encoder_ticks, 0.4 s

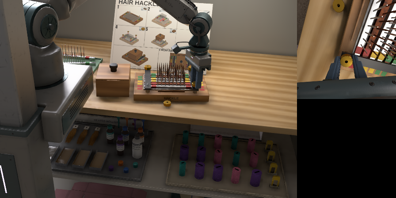R joints 18 73 -57 92 71 57 -39, 394 -448 70, 0 -1 -100, 86 51 0, 26. Torso joints 585. Base. Camera -883 -466 716, 86 13 -49, 16 -99 2
2248,2874,1403,3091,2850,2702,1606,26,585,0,0,2048

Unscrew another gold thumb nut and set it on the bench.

2283,2824,1476,3092,2773,2648,1003,0,585,0,0,2048
